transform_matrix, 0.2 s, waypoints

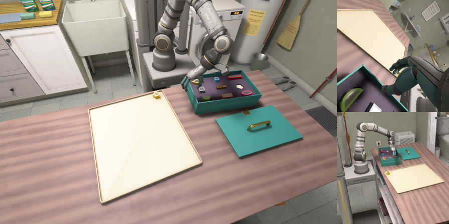R 391 32 974, -5 2 -100, -8 -100 -1, 43, tips 13 11 104, 20 67 105, 6 67 105. Base. Camera 903 -253 1478, -61 21 -76, 30 95 2
matrix: 0.995 -0.085 -0.049 0.391 -0.084 -0.996 0.019 0.032 -0.051 -0.015 -0.999 0.974; gripper: 0.043; thumb: 0.013 0.011 0.104; index: 0.020 0.067 0.105; middle: 0.006 0.067 0.105
base: 0.000 0.000 0.000

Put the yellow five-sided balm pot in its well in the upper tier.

matrix: 0.986 -0.103 -0.131 0.329 -0.102 -0.995 0.018 -0.063 -0.132 -0.004 -0.991 0.944
base: -0.001 0.000 0.000
